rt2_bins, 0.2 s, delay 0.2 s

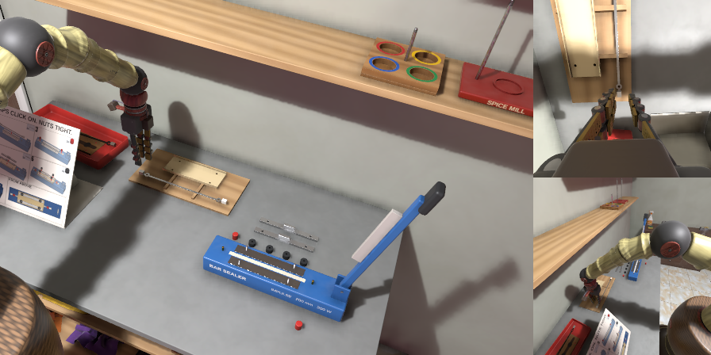R 733 67 103, 0 0 -100, -100 -8 0, 26. Base. Camera -146 -684 1081, 69 25 -68, 42 -90 9

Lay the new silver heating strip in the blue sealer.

0 131 134 108 128 128 127 205 128 128 128
